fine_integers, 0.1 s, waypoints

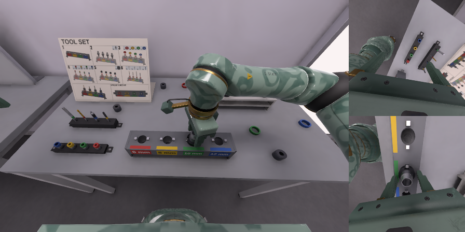R 368 -66 969, 0 0 -100, 97 23 0, 52. L 312 401 1113, 0 1 -100, 98 19 0, 110. Base. Head 0 50. Camera 170 0 1304, 65 0 -76, 0 -100 0
36824,-6641,96906,-19525,-24553,-21,5199,31230,40134,111310,-19945,-24221,-63,11000,0,0,0,-12,8694

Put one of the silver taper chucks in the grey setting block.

36789,-6659,96930,-19418,-24647,137,5182,31327,40139,111359,-19943,-24219,-60,11000,3,-1,0,-12,8694
